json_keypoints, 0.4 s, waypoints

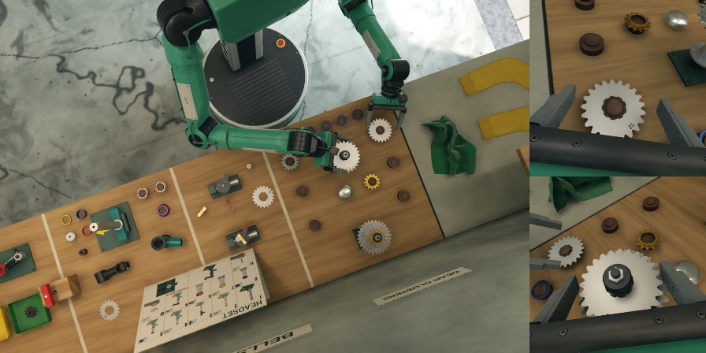R 618 44 120, 47 65 -59, 81 -59 -1, 101. L 591 237 50, 67 -42 -61, -52 -85 0, 102. Base. Camera 652 -290 1457, -8 4 -100, 48 88 0
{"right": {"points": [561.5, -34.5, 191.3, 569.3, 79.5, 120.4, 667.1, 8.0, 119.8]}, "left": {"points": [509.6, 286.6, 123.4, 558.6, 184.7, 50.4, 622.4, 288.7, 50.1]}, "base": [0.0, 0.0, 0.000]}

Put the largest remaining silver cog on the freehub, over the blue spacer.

{"right": {"points": [561.0, -34.4, 182.7, 572.9, 76.6, 111.8, 662.6, 11.0, 111.2]}, "left": {"points": [509.9, 287.1, 123.6, 558.5, 184.9, 50.8, 622.5, 288.7, 49.8]}, "base": [0.2, -0.3, 0.000]}
